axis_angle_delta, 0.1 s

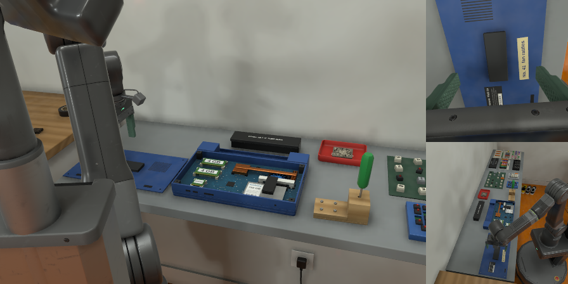R 526 102 908, 0 0 -100, -94 33 0, 110. Base. Camera -486 -192 1438, 88 3 -47, 0 -100 -5

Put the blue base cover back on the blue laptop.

position: -0.1 -0.1 -1.4; rotation: 0.14 -0.97 0.19 0.1; gripper: 7.0
base: 0.0 0.0 0.0
